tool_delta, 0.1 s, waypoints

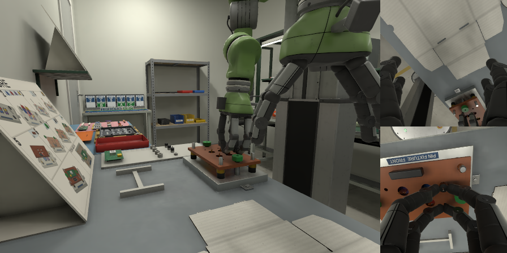R 111 148 541, -8 100 -2, 29 0 -96, 9, tips 18 -12 147, 18 13 146, -18 5 146, -18 -7 146. L 164 55 272, 0 100 0, -98 0 19, 126, tips 18 74 147, 18 -74 147, -18 -74 147, -18 74 147. Base. Camera 228, 0 16 99, 100 1 0

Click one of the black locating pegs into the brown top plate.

R499499501500500499491t500508496i500488495m500490496r500510496 L499500500500500501500 B500500500
